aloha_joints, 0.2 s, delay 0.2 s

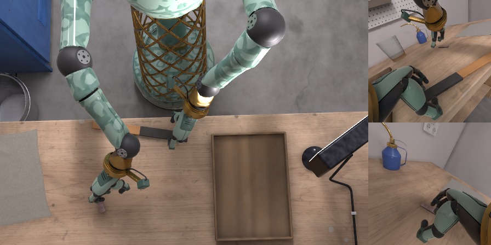R joints 103 4 44 54 82 62 -46, 588 -149 42, 38 14 -92, 37 -93 1, 24, tips 13 14 90, 13 65 91, 5 37 62. L joints 126 6 28 113 11 21 -10, 419 2 26, -7 -39 -92, -99 17 0, 24, tips 13 -14 91, 13 -65 91, 6 -37 63. Torso joints 681. Camera 566 38 1087, -16 0 -99, 3 100 0
[2.208, 0.110, 0.492, 1.971, 0.200, 0.360, -0.177, 0.30, 0.013, -0.014, 0.091, 0.013, -0.065, 0.091, 0.006, -0.037, 0.063, 1.806, 0.070, 0.761, 0.943, 1.435, 1.085, -0.798, 0.30, 0.013, 0.014, 0.090, 0.013, 0.065, 0.091, 0.005, 0.037, 0.062, 0.681]

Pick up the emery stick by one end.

[2.085, 0.105, 0.493, 1.878, 0.155, 0.381, -0.188, 0.30, 0.013, -0.013, 0.090, 0.013, -0.065, 0.091, 0.005, -0.037, 0.063, 1.810, 0.071, 0.760, 0.951, 1.433, 1.086, -0.793, 0.31, 0.013, 0.014, 0.090, 0.013, 0.065, 0.091, 0.006, 0.037, 0.063, 0.681]
